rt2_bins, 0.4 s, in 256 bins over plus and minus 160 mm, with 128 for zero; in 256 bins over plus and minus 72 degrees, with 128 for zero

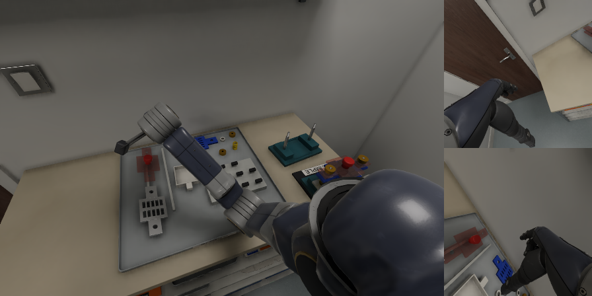R 618 -174 185, 27 -30 -92, 96 4 27, 72, tips 15 -12 123, 15 105 124, 6 44 75, -10 40 66, -21 39 60. L 368 452 346, 0 0 -100, -100 0 0, 96, tips 15 12 123, 21 -106 124, 4 -106 125, -13 -107 122, -28 -104 102. Base. Head -34 44. Camera 101 -45 606, 59 -41 -70, -57 -83 0

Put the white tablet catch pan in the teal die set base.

0 104 110 67 136 144 130 64 128 128 128 128 128 128 128 128 128 128 128 128 128 128 128 128 128 128 128 128 128 0 128 128 128 128 128 128 128 128 128 128 128 128 128 128 128 128 128 128 128 128
